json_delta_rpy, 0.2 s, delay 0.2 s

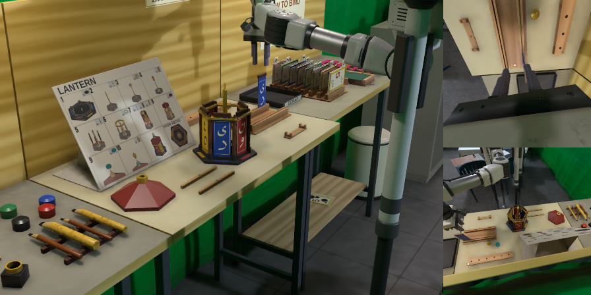R 874 -4 207, -2 -1 -100, 87 49 -2, 32. Base. Camera -686 1158 677, 78 -50 -38, -54 -84 0

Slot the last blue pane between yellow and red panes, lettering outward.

{"arm": {"position": {"x": 9.4, "y": -8.3, "z": -2.9}, "rotation": {"roll": 0.1, "pitch": 0.0, "yaw": -2.2}}}
